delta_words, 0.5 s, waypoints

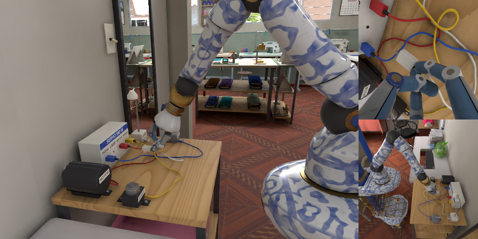R -95 374 773, -47 88 7, 85 47 -22, 8, tips 0 21 116, 7 -1 143, -7 -1 143. Base. Camera 448, -1 33 94, 100 3 0

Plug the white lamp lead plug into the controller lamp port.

R left 80 down 16 away 8 tipnear 1 tipright 3 open 5t500500501i483498490m517498490 B500500500
